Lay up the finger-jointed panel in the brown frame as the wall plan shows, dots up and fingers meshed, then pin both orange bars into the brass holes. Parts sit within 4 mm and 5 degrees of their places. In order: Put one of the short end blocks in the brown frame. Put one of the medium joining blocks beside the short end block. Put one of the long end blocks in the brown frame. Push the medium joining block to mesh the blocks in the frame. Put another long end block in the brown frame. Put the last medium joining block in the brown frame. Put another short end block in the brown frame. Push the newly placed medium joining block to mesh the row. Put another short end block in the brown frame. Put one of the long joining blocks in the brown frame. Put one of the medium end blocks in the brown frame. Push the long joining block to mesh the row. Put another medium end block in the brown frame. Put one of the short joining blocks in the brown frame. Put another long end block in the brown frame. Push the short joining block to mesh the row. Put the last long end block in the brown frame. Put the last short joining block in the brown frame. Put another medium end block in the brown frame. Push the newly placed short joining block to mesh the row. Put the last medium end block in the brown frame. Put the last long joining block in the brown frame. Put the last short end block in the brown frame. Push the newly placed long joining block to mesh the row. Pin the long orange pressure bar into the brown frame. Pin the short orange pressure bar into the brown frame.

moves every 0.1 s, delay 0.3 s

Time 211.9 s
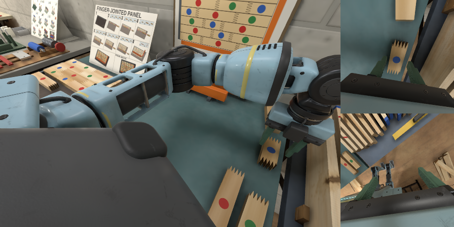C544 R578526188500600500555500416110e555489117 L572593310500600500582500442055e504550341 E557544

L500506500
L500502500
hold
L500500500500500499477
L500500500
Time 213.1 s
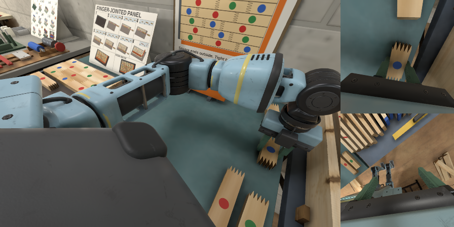C544 R578526188500600500555500416110e555489117 L572598310500600500582500442039e503552342 E557544

L490458504499503500500
L476465510500506500500e481479513
L462477515500509500500e466480521
L450490519500512500500e452489526
L441498523500514500500e443497526
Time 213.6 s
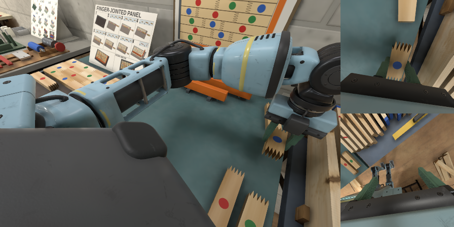C544 R578526188500600500555500416110e554489117 L568582311500600500580500440039e499544344 E557544

L438502524500515501500
L438502523499515501500
L439503523499515501500
L437503524500515501500
L437502524500515501500
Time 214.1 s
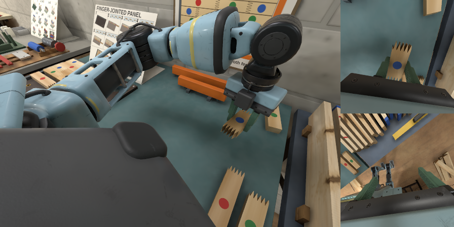C544 R578526188500600500555500416110e555489117 L540579322501600500563500422039e470542357 E557544

L437502524500515501500
L438502524500515501500
L438502524501515501500
L437502524501515501500
L438502524500515500500
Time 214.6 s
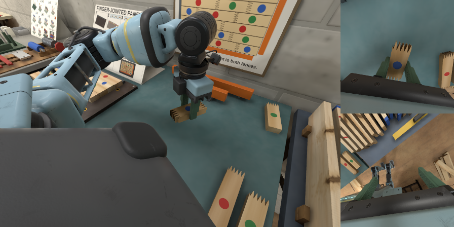C544 R578526188500600500555500416110e555489117 L506580334500600500539500408039e431544355 E557544

L437502524500515501500
L438501524501514501500e445499456
L438501524501514501500e453503455
L438502524500515501500
L437502524500515501500e465495454
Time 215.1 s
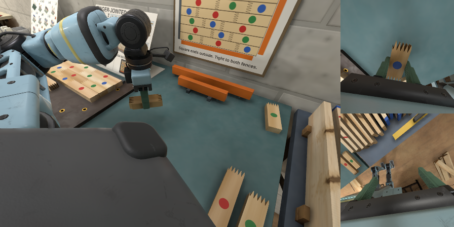C544 R578526188500600500555500416110e555489117 L473581346500600500512500401039e396543335 E557544

L438502523501515501500e472488456
L438501523501515501500
L438501523500515501500
L438502523500515501500e489502476
L438502523501515501500e492504481
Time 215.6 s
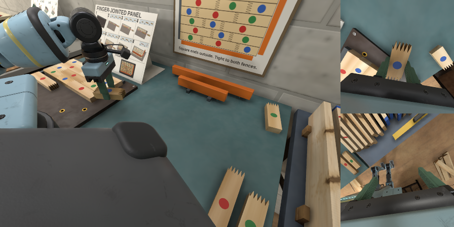C544 R578526188500600500555500416110e555489117 L439582359500600500485500401039e379540312 E557544

L438502523501515501500e495502487
L439501523500515501500e498502495
L442501522500515501500
L448502520500513501500
L461502516500510501500
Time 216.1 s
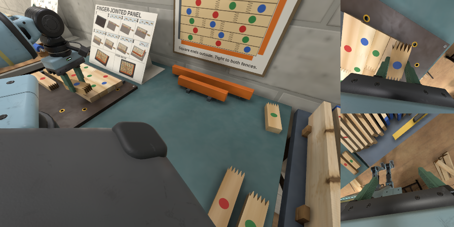C544 R578526188500600500555500416110e555489117 L406583371501600500459500409039e375541303 E557544

L475501511501507501500
L489500506
hold
hold
hold
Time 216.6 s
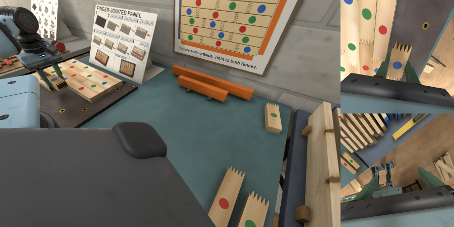C544 R578526188500600500555500416110e555489117 L384584379501600500442500418039e375541304 E557544

hold
L503510498
L504520496
L502525497
L498524500e499510498
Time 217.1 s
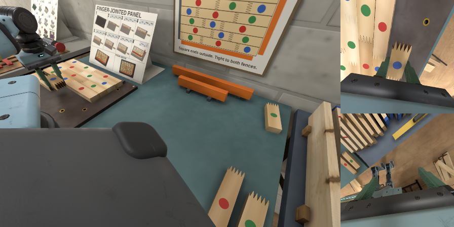C544 R578526188500600500555500416110e555489117 L385586379500600500442500418039e375541304 E557544

L493516504e501508504
L490507507e502504506
L490502507
L493501505500500501500
hold
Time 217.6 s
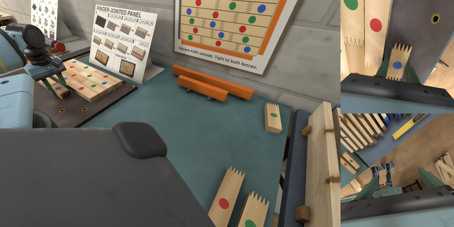C544 R578526188500600500555500416110e555489117 L383596380501600500442500418039e375545304 E557544

L498500501
hold
hold
L500500500500500500500
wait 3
L499500500500500500519
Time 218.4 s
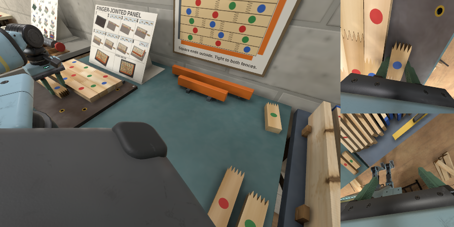C544 R578526188500600500555500416110e555489117 L382596381500600500443500418039e376545305 E557544

hold
hold
hold
L501498501
L499490500
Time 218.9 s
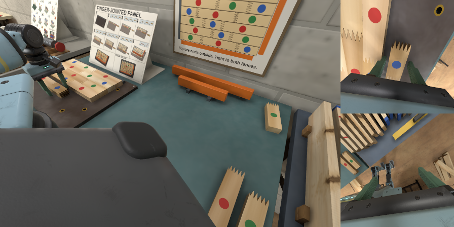C544 R578526188500600500555500416110e555489117 L381596381500600500443500418058e376545305 E557544

L500479499
L505467498501499500500
L516465497500497500497
L530473494500493500500
L544484491500489500500e501487499
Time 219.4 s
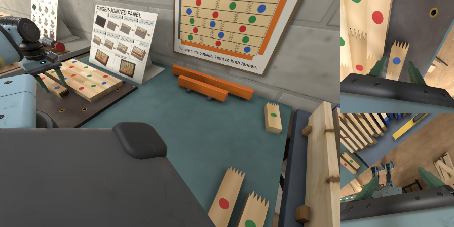C544 R578526188500600500555500416110e555489117 L382587380500600500443500418058e376541305 E557544

L555494488500486499500e501487499
L561500487500485499500
L564502486500485499500
L565503486500485499500
L564502486500485499500
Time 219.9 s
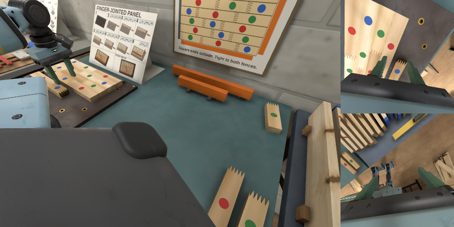C544 R578526188500600500555500416110e555489117 L406579375500600500461500408055e377536306 E557544

L563502486500485499500e514501527
L564502486499484499500e517505532
L565502486499484498500
L564502486500485499500
L564502485500485499500
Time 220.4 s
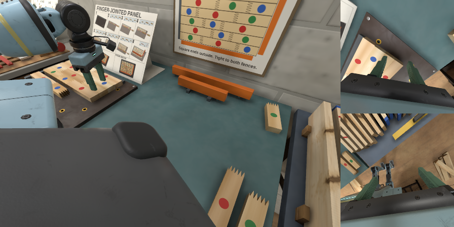C544 R578526188500600500555500416110e555489117 L440580367499600500489500401055e383535318 E557544

L563502485499484499500
L563502485499484499500
L563502486500485499500
L563502486500485499500
L563502485499484500500
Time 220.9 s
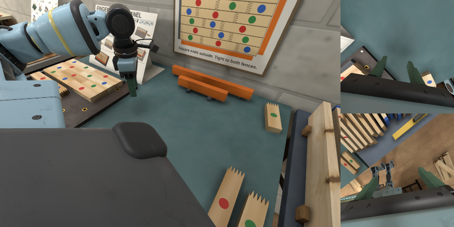C544 R578526188500600500555500416110e555489117 L474581360500600500518500402055e402539340 E557544

L563502485499484500500e564516527
L563501485500485500500
L563501485501485499500
L561503485500484499500
L562502485500484500500e562501503
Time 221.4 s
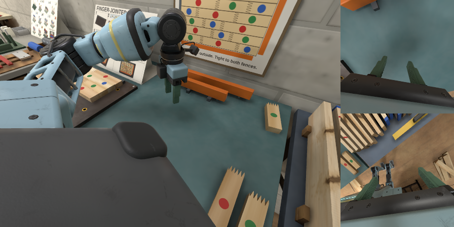C544 R578526188500600500555500416110e555489117 L508581352499600500545500411055e435549356 E557544

L562501485500485500500e561491498
L562501486501485499500e560491493
L562501486500485499500e559494488
L562502486500485500500e559497483
L562502486500485499500e559496478
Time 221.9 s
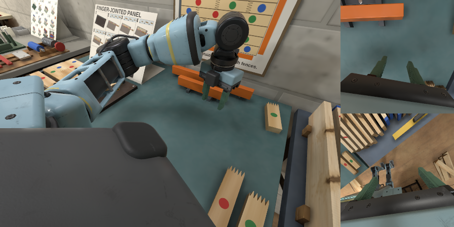C544 R578526188500600500555500416110e554489117 L541582345500600500569500427055e469549357 E557544

L561503486501485499500
L558503487501486499500
L551505489500487499500
L541509491500490499500
L529513494501493499500
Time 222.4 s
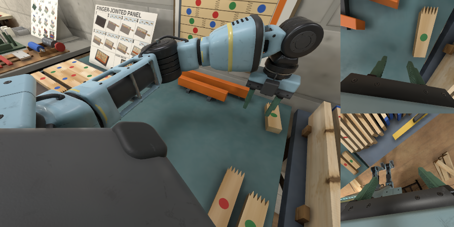C544 R578526188500600500555500416110e554489117 L574583337499600500586501449055e501546344 E557544

L517516498501496499500
L509515500500498499500
L504509501
L501503500
L499501500500500500500
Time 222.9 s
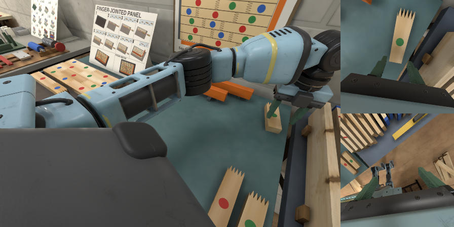C544 R578526188500600500555500416110e555489117 L589589334500600500592500460055e513548333 E557544

hold
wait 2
L498502502
L495506504500499500500
L496512504
L498516502
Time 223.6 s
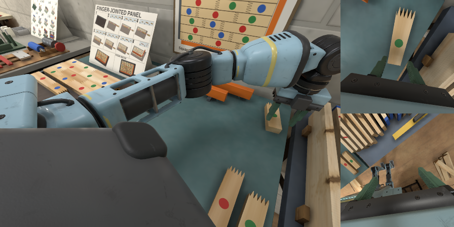C544 R578526188500600500555500416110e555489117 L589590334500600500592500460055e513548333 E557544

L500516500
L500511500
L500505500
hold
L500501500
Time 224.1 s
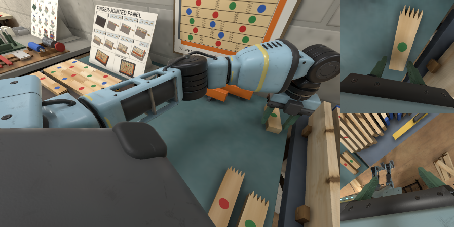C544 R578526188500600500555500416110e555489117 L588597335500600500592500461055e512552334 E557544

L500500500500500500477
L500500500
hold
hold
hold
hold
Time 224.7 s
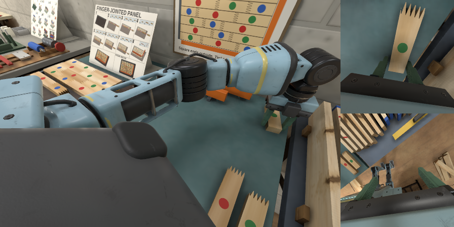C544 R578526188500600500555500416110e555489117 L588598335500600500592500461040e512553334 E557544

hold
L500500500500500500504
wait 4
L500489499e500491501
L499476500
L496462501500499500500
L489457501500498500500
L475465503500494500500
L459478506500490500500e464493529
